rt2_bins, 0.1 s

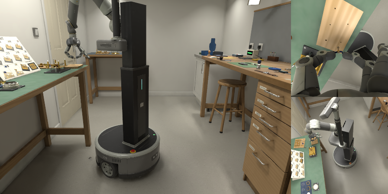R 446 150 967, -1 1 -100, -55 -84 0, 18, tips 0 -23 158, 30 116 164, 0 18 160, -30 114 166. Base. Camera -1003 1206 1130, 53 -79 -30, -83 -55 0

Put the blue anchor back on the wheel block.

0 128 127 123 127 128 128 231 128 128 128 128 128 128 128 128 128 128 128 128 128 128 128
